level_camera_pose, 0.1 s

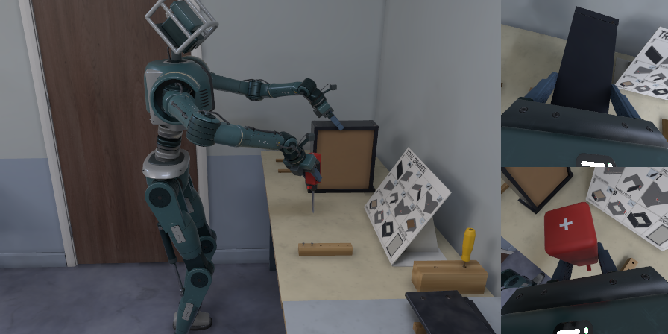R 215 607 1451, 51 75 43, 74 -12 -67, 42. L 371 524 1842, 66 75 0, 1 0 -100, 95. Base. Camera 829, 0 36 93, 100 1 0
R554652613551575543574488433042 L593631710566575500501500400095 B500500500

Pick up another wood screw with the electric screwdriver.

R553652601556573539563493423032 L593631710566576500500500400085
